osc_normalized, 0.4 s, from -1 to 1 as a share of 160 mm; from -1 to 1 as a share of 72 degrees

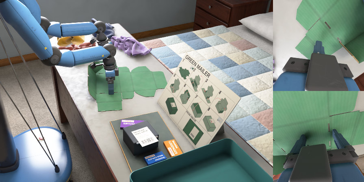R 510 -65 15, 0 0 -100, -18 -98 0, 94. L 550 163 37, 15 -14 -98, -90 -43 -7, 0. Base. Camera 190 -1535 1022, 25 78 -57, 95 -30 1

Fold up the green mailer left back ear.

[0.000, 0.000, 0.000, 0.000, 0.000, 0.000, -1.00, 0.445, 0.011, -0.060, -0.031, 0.039, 0.589, 1.00, 0.000, 0.000, 0.000]
